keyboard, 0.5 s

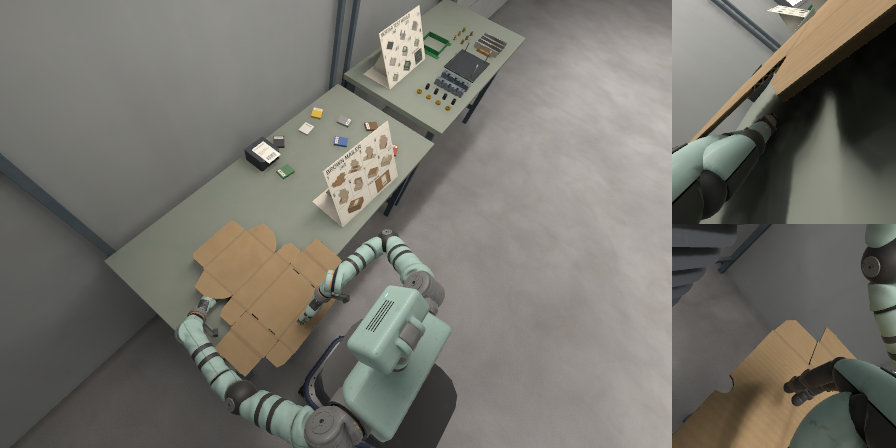R 40 1242 298, -13 99 10, -64 -1 -77, 81, tips 13 -11 103, 18 90 104, 4 87 106. L -339 1295 348, -3 95 32, -15 31 -94, 25, tips 47 -87 62, 22 -121 81, 4 -129 86. Base. Camera 2045, 10 87 48, 99 -11 0

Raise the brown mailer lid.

R> a57 r20 w43 i8 e7 j10 middle 0 1 0 L> x1
